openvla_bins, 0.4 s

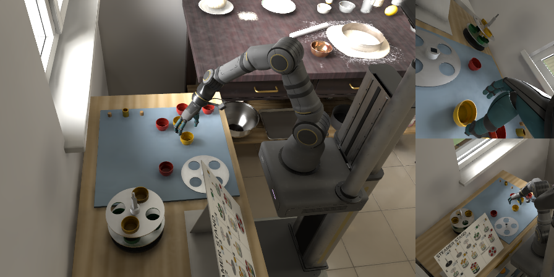R -76 -38 1428, -13 63 76, -78 41 -48, 64, tips 13 1 105, 18 77 105, 3 78 105. Base. Camera 1095, 8 -69 -72

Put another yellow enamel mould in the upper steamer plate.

128 134 135 128 128 128 203 128 128 128 128 128 128 128 128 128 128 128 128
